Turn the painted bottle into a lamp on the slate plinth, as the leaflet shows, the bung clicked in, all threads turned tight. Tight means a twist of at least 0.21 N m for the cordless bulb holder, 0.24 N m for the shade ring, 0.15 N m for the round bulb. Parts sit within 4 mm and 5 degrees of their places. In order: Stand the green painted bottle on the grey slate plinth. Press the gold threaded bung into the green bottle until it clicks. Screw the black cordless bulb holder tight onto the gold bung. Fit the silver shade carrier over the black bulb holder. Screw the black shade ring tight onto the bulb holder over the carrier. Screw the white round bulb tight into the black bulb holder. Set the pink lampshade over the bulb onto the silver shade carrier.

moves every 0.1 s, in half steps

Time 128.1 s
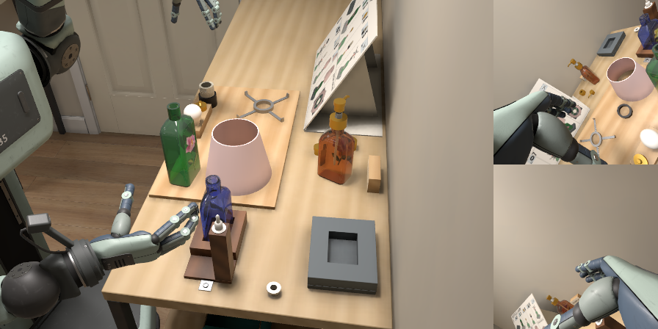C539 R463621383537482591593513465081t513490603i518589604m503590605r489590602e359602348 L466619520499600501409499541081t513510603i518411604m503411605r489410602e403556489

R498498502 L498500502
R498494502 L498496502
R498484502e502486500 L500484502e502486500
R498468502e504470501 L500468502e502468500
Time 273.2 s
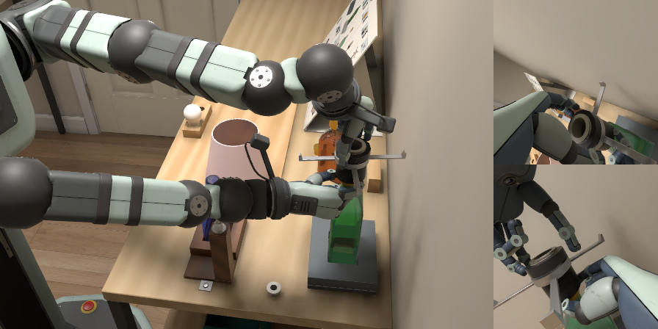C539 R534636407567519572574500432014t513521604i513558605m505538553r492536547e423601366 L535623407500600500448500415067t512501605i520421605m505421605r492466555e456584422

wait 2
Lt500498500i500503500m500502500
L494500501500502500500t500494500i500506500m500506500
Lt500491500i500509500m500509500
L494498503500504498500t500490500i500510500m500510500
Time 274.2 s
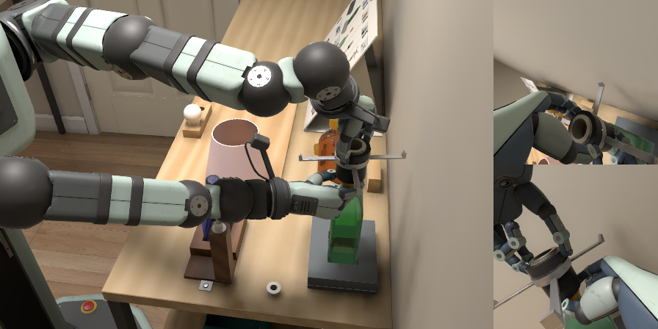C539 R534636407567519572574500432014t513521604i513558605m505538553r492536547e423601366 L535623407500600500443500418050t513493605i520431606m505430606r492466555e454580420

L493498505502556500500t501480497i499510499m500510498e482396524
L494498503502560498500t500481497
L494498501500564498500t498479497i499511499m500511498r500500498
L496498502500570500500r500500498
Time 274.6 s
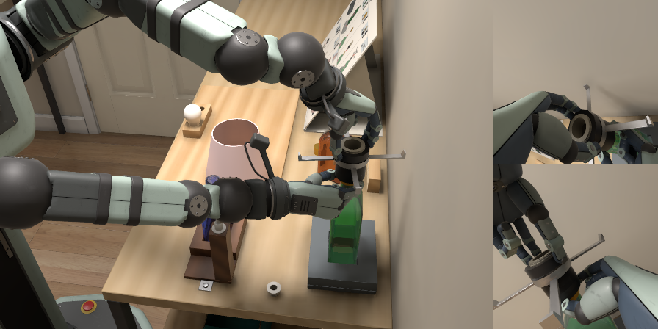C539 R534636407566519572574500432014t513521604i513558605m505538553r492536547e423601366 L534623407500600500415500448046t515490605i520431605m505431605r492466553e451558429

Rt504540479i507462479 L498498500500588500500r500500498
L498498500500606500500m500512497r500500498
L496498500498614500500
L496498502498616500500r500500498
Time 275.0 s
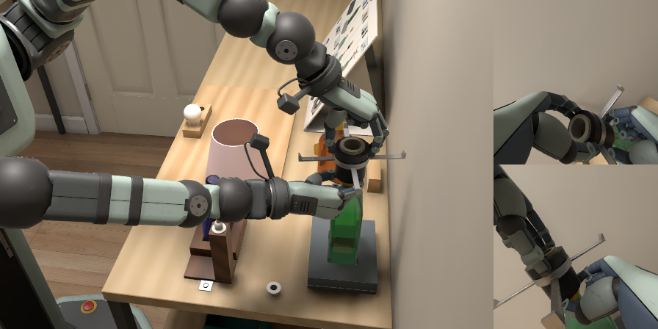C539 R534636407567519572574500432014t513521604i513558605m505538553r492536547e423601366 L534623407500600501403500524046t513490605i520432605m505431605r492466550e452547448

L498498500500616500500
L498498500500616500500
L498498500500616500500r500499499
L496496500500608498500
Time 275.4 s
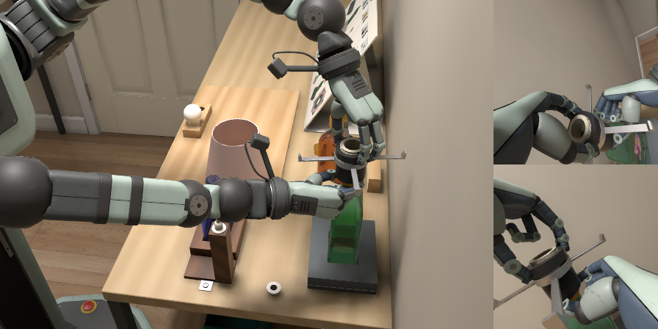C539 R534636407567519572573500432014t513521604i513558605m505538553r492536547e423601366 L534623407499600500444499583046t512490605i520432605m505431605r492466548e462556461

L498496502500590498500
L496498502500564500500r499499499
L496498504498532500500
hold
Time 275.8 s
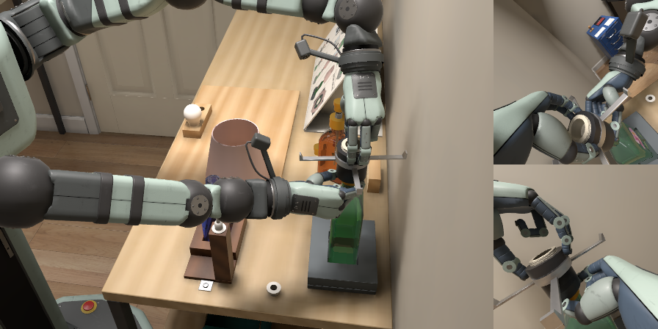C539 R534636407567519572573500432014t513521604i513558605m505538553r492536547e423600366 L535623407500600500500500600046t512491605i520433605m505432605r491464547e470573460

hold
L494496499500500500500
hold
hold
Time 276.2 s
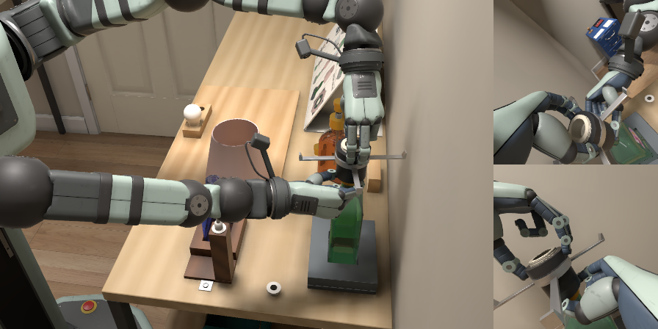C539 R534636407567519572573500432014t513521604i513558605m505538553r492536547e423601366 L535624407500600500501500600046t512491605i520433605m505432605r491464547e470574460

hold
hold
L494496497
L492494495
L492494495
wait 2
Lt500482497i500508499m500509498
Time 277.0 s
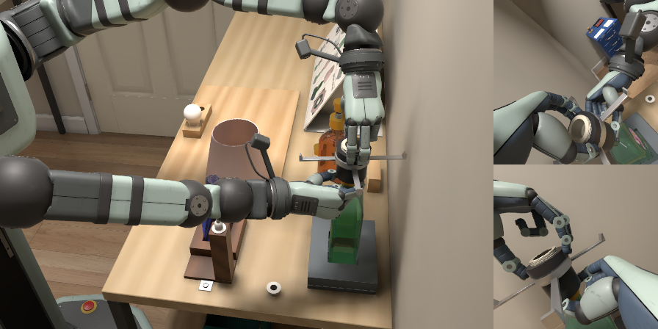C539 R534636407567519572573500432014t513521604i513558605m505538553r492536547e423600366 L535623407500600500501500600046t512491605i520433605m505432605r491464547e470574460

L494496497500498500500t500492500i500503500m500504500
L494496497500496500500t500501500i500499500m500499500
L492496499500492498500
L492496499500474500500
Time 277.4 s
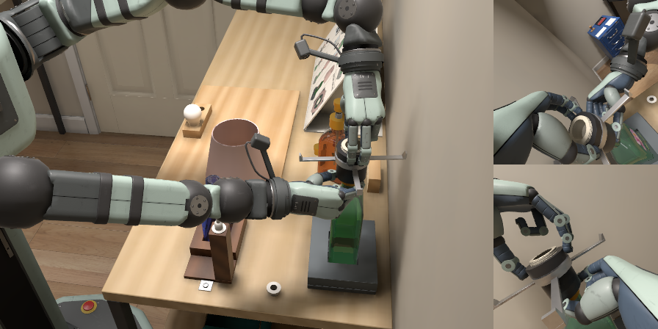C539 R534636407567519572573500432014t513521604i513558605m505538553r492536547e423600366 L535623407500600500498500600049t512493605i521432606m505431606r491464547e470572461

L494496497500448500500t500499500i500499500m500499500
L494498497500418500500t501501500i500497500m500497500e456408500
L494500499500396500500t501504500i500493500m500494500r500501502
L496502502500386500500t502507500i500491500m500492500r500501504
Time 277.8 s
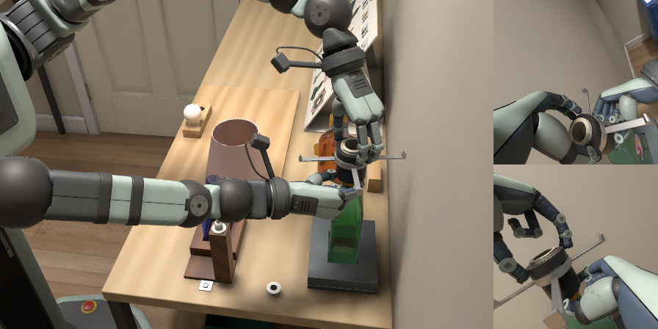C539 R534636407567519572574500432014t513521604i513558605m505538553r492536547e423601366 L534623406499600500455500589053t512495605i520430606m505429605r491464547e460553461

L500502502500384500500t501506500i500493500m500493500r501502505
L498500500500386500500t500503500r501501505
Rt505539479 L498500500500386500500r500501504
L498498500500384500500r500500503
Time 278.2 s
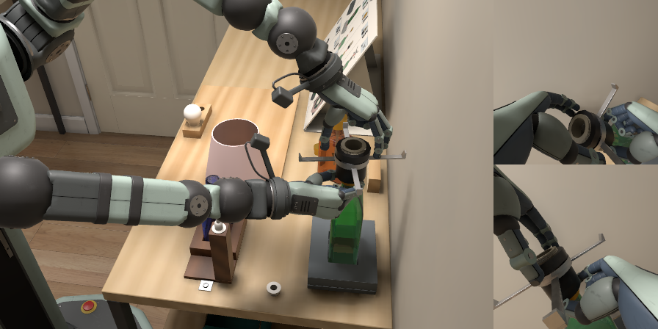C539 R534636407566519572574500432014t513521604i513558605m505538553r492536547e423601366 L534623407500600500401500515067t513501605i520422606m505421606r492466553e452547447

L498500500502386500500t500499500
L496502498500400500500
L496504498500414502500e499602405
L496502500498422502500
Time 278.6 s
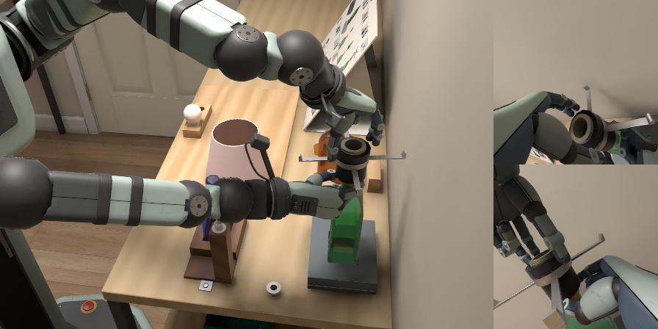C539 R534636407566519572574500432014t513521604i513558605m505538553r492536547e423601367 L535623407500600500413500451067t513500605i520422606m505421606r492466555e450562426

L494498495498430500500
L493500493498440500500
L490500497502464500500
L491498505
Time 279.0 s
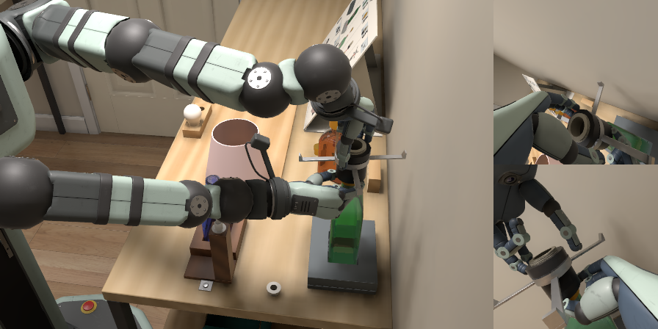C539 R534636407566519572574500432014t513521604i513558605m505538553r492536547e423601366 L535623406500600499446499416066t513500605i520422606m505421605r492466555e455584421

hold
hold
hold
hold
L496500504
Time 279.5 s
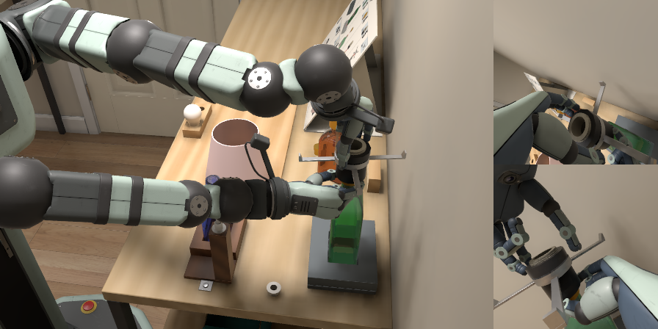C539 R534636407566519572574500432014t513522604i513558605m505538553r492536547e423601366 L535623406500600500448500415066t513500605i520422606m505421605r492466555e455584421

L495500506
L495500506
hold
hold
Lt500498500i499501500m500502500
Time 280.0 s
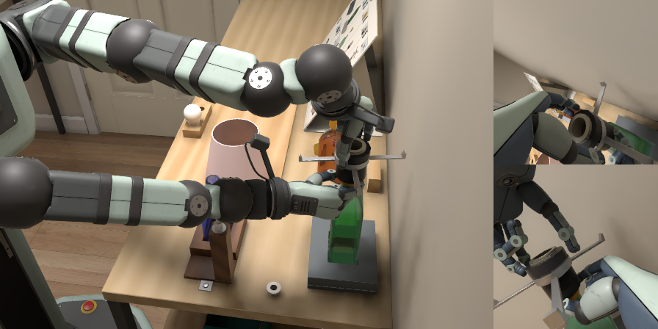C539 R534636407566519572574500432014t513522604i513558605m505538553r492536547e423601366 L535623407500600500448500415066t513500605i520422606m505421606r492466555e455584421

L494500503500502500500t500495500i499505500m500506500
Lt500492500i500508500m500509500
L494498501500502500500t500490500i500510500m500511500
L494498501500504500500t500489500i500511500m500511500
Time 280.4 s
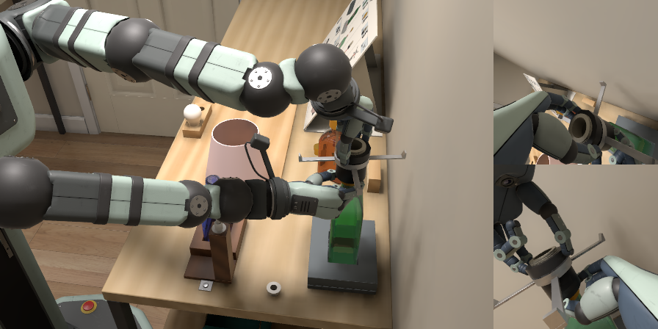C539 R534636407566519572574500432014t513521604i513558605m505538553r492536547e423601366 L535623407500600500446500416049t513492605i520430606m505430606r492466555e455583421

L496500502500508500500t500495500i500506500m500501500
L496500500500522500500t500494500i500501500m500502499
L496500502500540500500t500486498i499504499m500506498r500500498
L494500503500550500500t501480497i499507499m500510498
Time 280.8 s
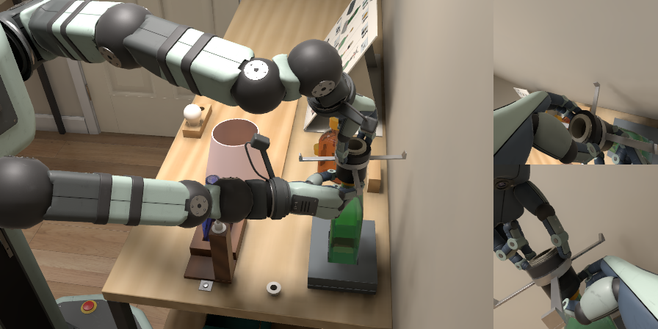C539 R534636407567519572574500432014t513522604i513558605m505538553r492536547e423601366 L535623407500600499434499425048t513491605i520431606m505431605r492466555e453577420

L493500505502552498500i499508499r500500497
L496500504502554498500t500479497i499511499m500512498
L496498500500556500500r500500498
L496498500500568500500r500500498
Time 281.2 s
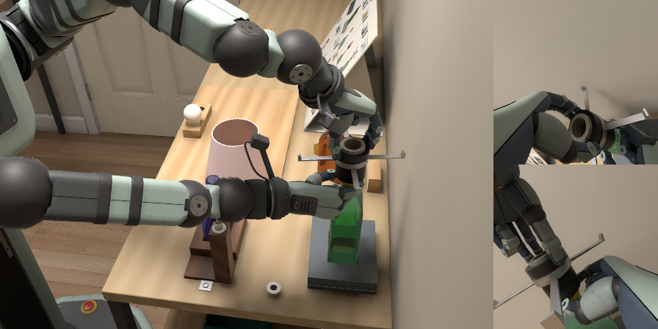C539 R534636407566519572574500432014t513521604i513558605m505538553r492536547e423601366 L534623408499600500410500457046t514490605i520431605m505432606r492466552e453559432

L496498500500590500500
L496498500500608500500t498480496m500512497r500500498
L496498500498614500500e526482609
L496498500498614500500r500499498
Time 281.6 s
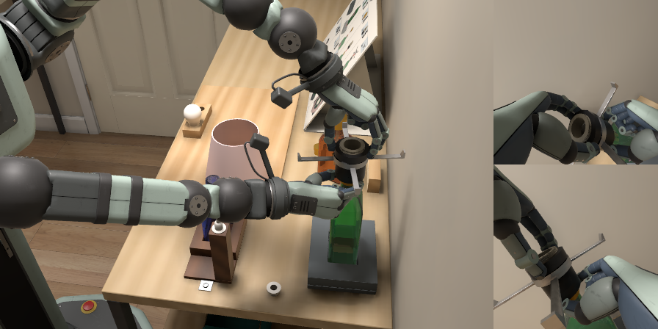C539 R534636407567519572573500432014t513521604i513558605m505538553r492536547e423601366 L534623407500600500407500537046t513490604i520431605m505431606r492466549e455548453

L498498500498614500500
L498498500500616500500
L496498500500616500500
L496498500500606498500r500499499
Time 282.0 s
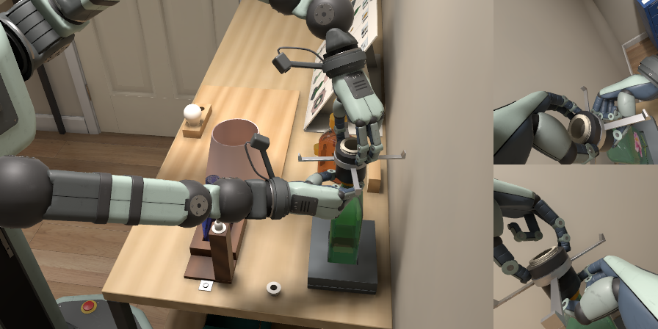C539 R534636407567519572573500432014t513521604i513558605m505538553r492536547e423601366 L534624407499600500466500594046t511490604i520432605m505431605r492465548e463557464

L496496500500586498500
L496498502500558498500
L494498501500528500500t502479497
hold
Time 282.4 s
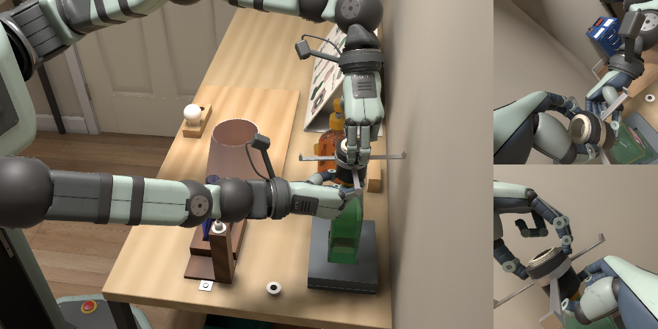C539 R534636407567519572573500432014t513521604i513558605m505538553r492536547e423600366 L535624407500600500501500600046t512491604i520432605m505432605r492464547e470571461

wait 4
L494496497
hold
hold
hold
Lt501488499i500505500m500506499
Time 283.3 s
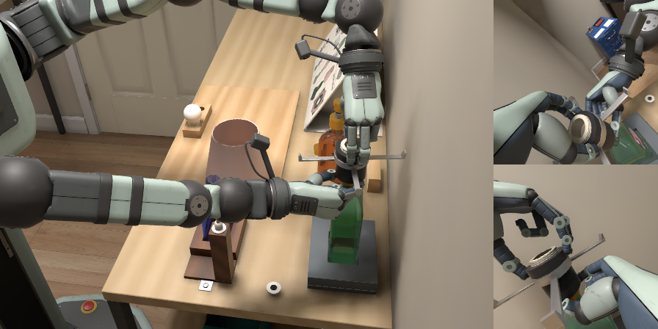C539 R534636407567519572573500432014t513521604i513558605m505538553r492536547e423600366 L534624407500600500500500600046t512491604i520432606m505432605r492464547e470572461

L494496497500498500500t500499500i500501500m500501500
Lt500501500i500499500m500499500
L494496499500492500500
L494498499500472500500i500499500m500499500
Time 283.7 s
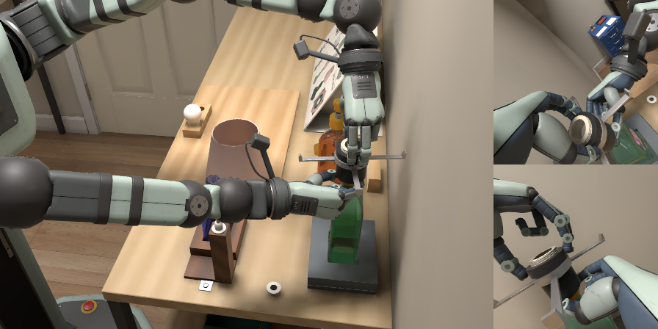C539 R534636407567519572573500432014t513521604i513558605m505538553r492536547e423601366 L534623407499600500495500600050t512494604i520431606m505431606r492464547e469571461

L494498499500446500500t501500500i500498500m500499500
L496498498500418500500t500504500i500495500m500496500
L496498500500398500500t501507500i500492500m500492500r500501504
L496498500500388500500t501508500i500492500m500491500r500502505e458440478
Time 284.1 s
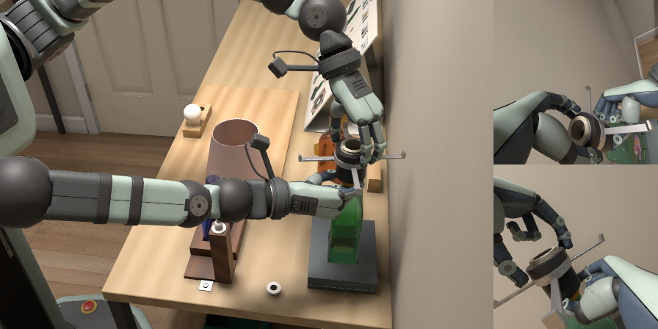C539 R534636407567519572574500432014t513521604i513558605m505538553r492536547e423601366 L534623407499600500437499578061t512498604i520425606m505424606r492465549e461554463

L498500500500386498500t501504500m501494500r500502505
L500500500500386498500r500501504
L500500500500384500500r500500503
L498500498500384500500
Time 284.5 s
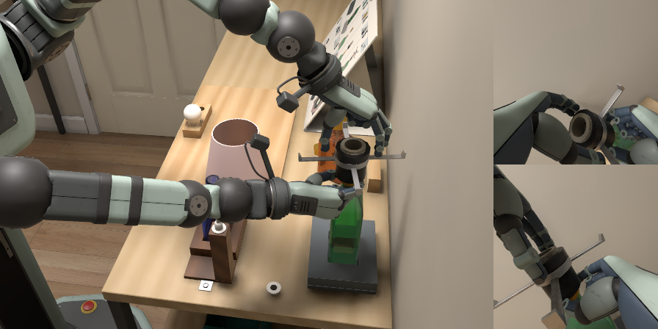C539 R534636407567519572574500432014t513521604i513558605m505538553r492536547e423601366 L534623407500600500400500504068t513501604i520421606m506420606r492466554e455549450

L498500498500388500500
L496500498500408500500r500500501
L494502497500430502500e493584407
L496502500500440502500e493594421
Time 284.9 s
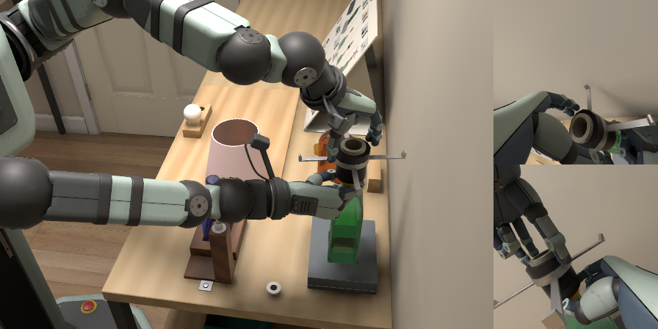C539 R534636407566519572574500432014t513521604i513558605m505538553r492536547e423601367 L535623408499600500417500444068t513501604i520421606m506420606r492466555e452562429

L496500498498444500500
L496500496498446500500e512604463
L494500495500446500500
L492498503502462500500
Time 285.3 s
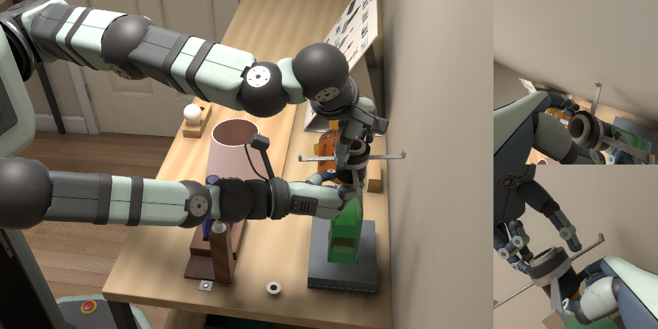C539 R534636407566519572574500432014t513521604i513558605m505538553r492536547e423601366 L535623406500600500445500417068t513501604i520421606m506420606r492466555e454582421

L491500505502484500500
L493496505500496500500
hold
Lt500498500
L496498504t500495500i500503499m500504499
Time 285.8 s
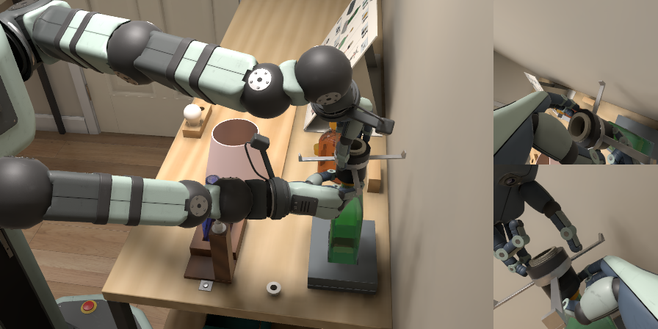C539 R534636407567519572574500432014t513521604i513558605m505538553r492536547e423601366 L534623406500600500448500415068t513501604i520421606m506420606r492466555e455584421

L495498506500502500500t500492500i500506499m500507499
L495498506t500490500i500509500m500510500
L495498506500504500500t500489500i500510500m500511500
Lt500490500i500506500m500511500
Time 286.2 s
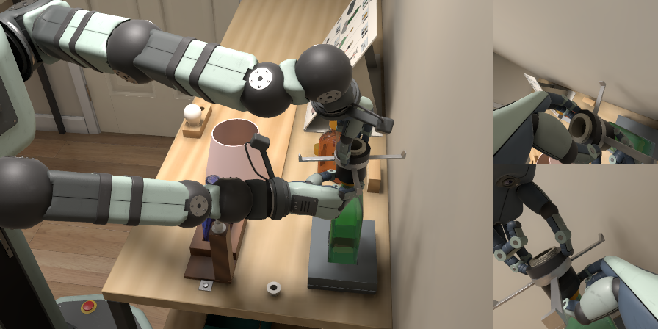C539 R534636407566519572574500432014t513521604i513558605m505538553r492536547e423601366 L535623407500600500446500416049t513492604i520430605m506430605r492466555e455584421

L496498504500504500500t500497500i500501500m500501500
L496498502498518500500t500484499i499506500m500505499r500500498
L496500500498538498500t501472495i499512499m499511497e488468495
L496500504500546498500t502467492i499515498m499514496r500500497
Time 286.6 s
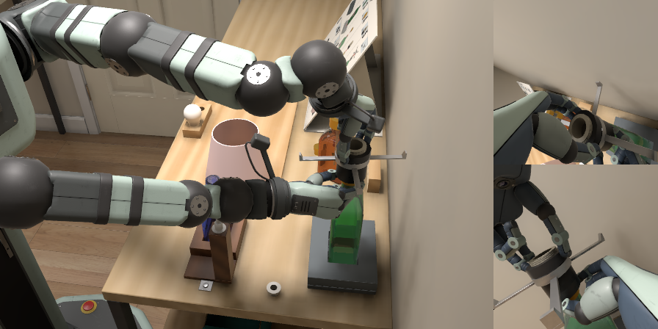C539 R534636407567519572574500432014t513522604i513558605m505538553r492536547e423601366 L535623407500600499435499424047t513490605i520431605m505431605r492466554e453579420

L495500508504546500500e497426530
L495500506504548500500t502467491i499516497m500516496r500500498
L496498502500550498500t501467491r500500498
L496498502500550498500r500500498
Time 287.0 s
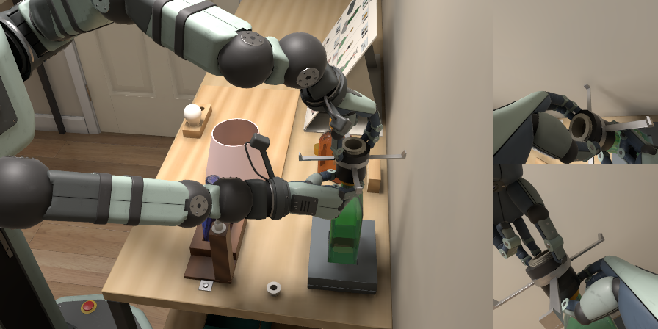C539 R534636407566519572574500432014t513521604i513558605m505538553r492536547e423601367 L535623408500600500413500451045t514490605i521432605m505432605r492466551e453562430

L498498502500562500500
L498498500500586500500t500468491i498517497r500500498
L498498500500606500500
L496498502498614500500
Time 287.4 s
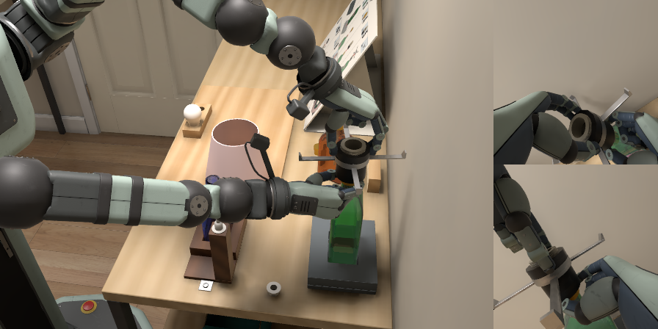C539 R534636407567519572574500432014t513521604i513558605m505538553r492536547e423601367 L535623407499600501400499508045t514489605i520432605m505431605r492466549e455550448

L496498502498616500500t500468491r500499499
L498498500500618498500
L498498500500608498500
L496498500500588500500r500499499
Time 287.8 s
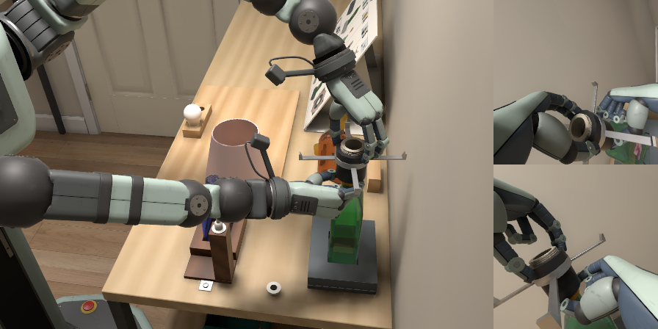C539 R534636407567519572573500432014t513521604i513558605m505538553r492536547e423601366 L535624407500600500438500578045t515489605i520431605m504431605r492465548e461553463

L496498502500562500500
Lt496468491
L494498499500510500500
Lt492468491m502515495r500499499
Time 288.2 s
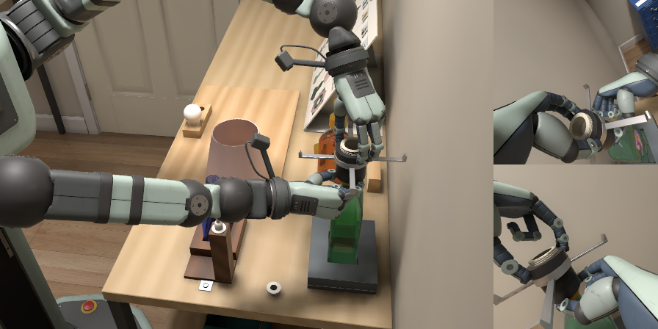C539 R534636407567519572573500432014t514521604i513557605m505538553r492536547e423600366 L535624408500600500460500592045t519489605i519431605m503432605r492465547e464558464

hold
L496498500498510500500t491468491m502515496
L496498498498524500500
L496498500500528500500t490468491
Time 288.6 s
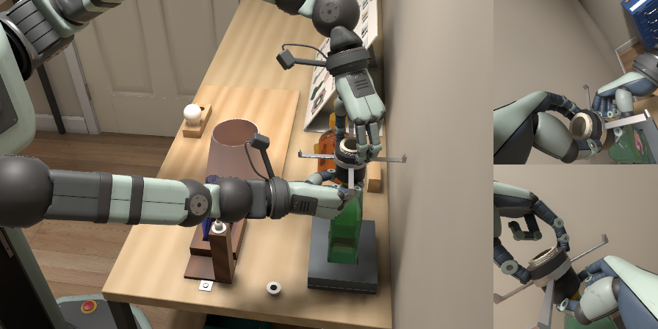C539 R534636407567519572573500432014t514521604i513557604m505538553r492536547e423601366 L535624408500600500465500593045t518489605i519431605m504432605r492464547e465560464

L496498500500518498500
hold
Rt504541478i506464481 L494496499500504500500t488468491
hold
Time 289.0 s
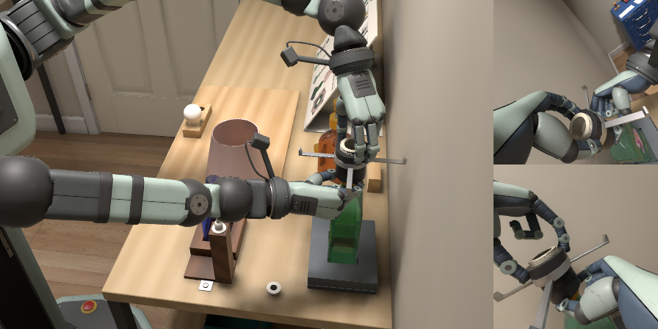C539 R534636407567519571573500431015t514520604i513557604m505538553r492536547e423601367 L535624408500600500473500596045t518489605i519431605m504432605r492464546e466561464

L496498500
R494498499t501525491i503478492 Lt493482497i500510499m501509498
R494494499t500502500i500498500 Lt500498500i500501500m500501500
Rt499500500i500501500 L496498500500502500500t501500500i500499500m500499500
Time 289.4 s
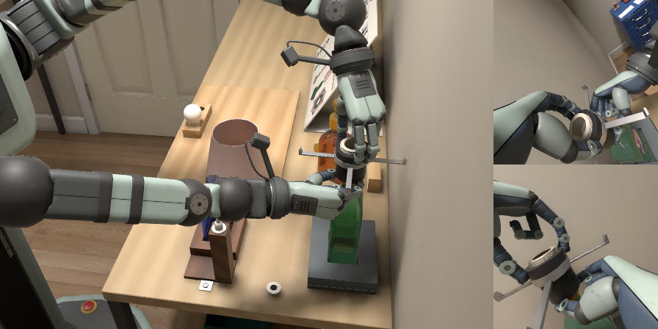C539 R534636407568520571573500431016t514518605i513557604m505538553r492536547e423600366 L535624408500600500473500596047t517491605i519431605m504432605r492464546e466562464

Rt500500499 L496498500500500500500i500499500
Ri500501500 L494498499500498500500t499500500i500499500m500499500
Rt501500500 Lt499500500i500499500m500499500
Rt501496500i500503500 L496488500t499504500i500496500m500495500
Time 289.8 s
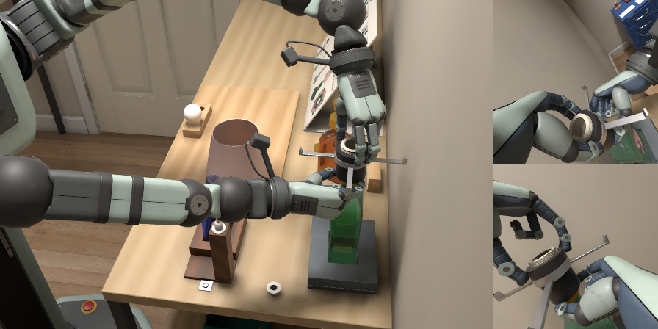C539 R534636407567520572573500432019t514517604i513560605m505538553r492536547e423600366 L535624408500600500472500596050t518492605i519429605m504430605r492464546e466561464

Rt500491500i500509501m500499504r500499503 L496470500t497509499i500492500m501491500r500501504
Rt500490500i500511501m500500505r500498505 L491454507498496496500t496510499i500490500m501490500r500503505
Rt499494500i500507500m500500505r500498505 L484448521499490492500t496507500i501492500m501493500r500502506
R494496499t499500500i500501500m500500505r500499505 L474456544497486486500i501496500r500501505
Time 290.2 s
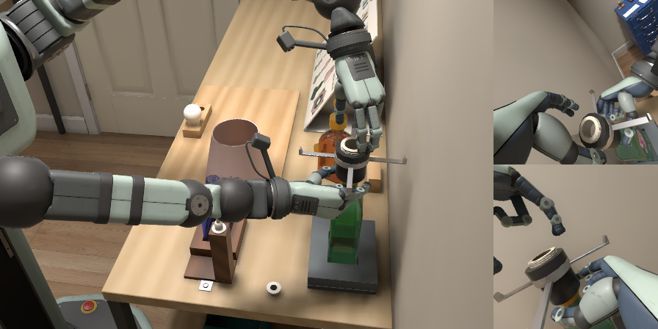C539 R534636407566519572574500432033t513508604i513570605m505537558r492534552e423600366 L534616409502600500469501595070t514502604i519419605m505419606r492466551e462555466

Rm500499504 L464476567496484478500i501500500m501500500
Ri500497500m500499503 L454494586495482471500i500502500m500501500r500500502
Rt500501500 L451502596495482467500
Rt500501500i500499500 L447506597493482467500t500499500r500500501
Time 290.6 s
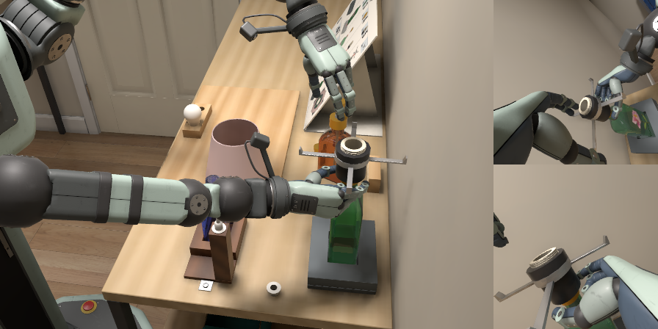C539 R534636407566519572574500432029t513510604i513568605m505536562r492533555e423600366 L526613426522597498459512590071t513503605i520419605m505419606r492466555e449540482

L447510595493484469500
L445516593492484475500
L443522589492484481500e446482535
L442524585493484487500e456466478
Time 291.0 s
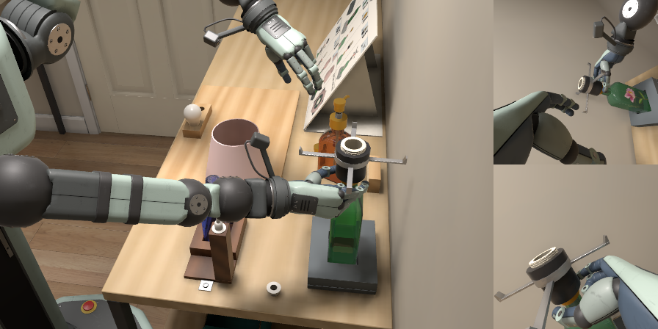C539 R534636407566519572574500432029t513511604i513568605m505536562r492533555e423600366 L517615444540592496453525585070t513502605i520419605m505419606r492466555e435536497

L440524583493484491500e472466457
L438526583492482497500e486482475
L438532585492482503500e494496495
L438536585491484507500e503504506
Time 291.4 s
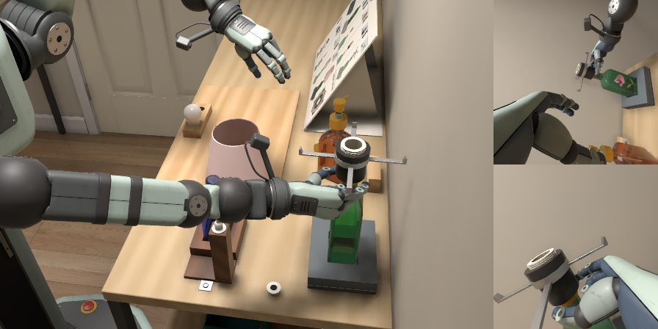C539 R534636407566519572574500432029t513511604i513568605m505536562r492533555e423600366 L503622464544589496442532575070t513502605i520419605m505419606r492466555e430531492

L434540580493484511500e514508499
L433542576495484514500e527510492
L433544572496482518500e539516488
L433544570496482520500e549524491
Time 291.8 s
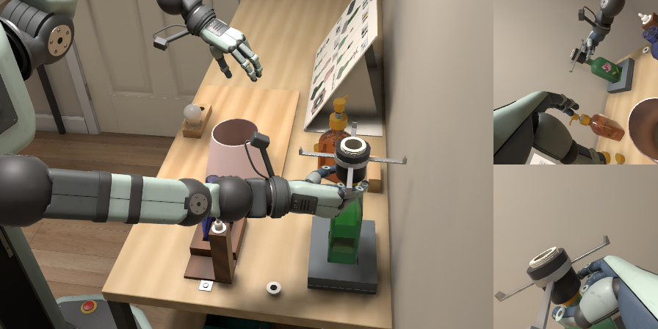C539 R534636407566519572574500432029t513511604i513568605m505536562r492533555e423600366 L489631481536593497431529566070t513502605i520419605m505419606r492466555e434533492

L433546570496484522500e548530499
L433546572496484524500e532530519
L435546570498482524500e517526534
L435546568500482522500e527534531
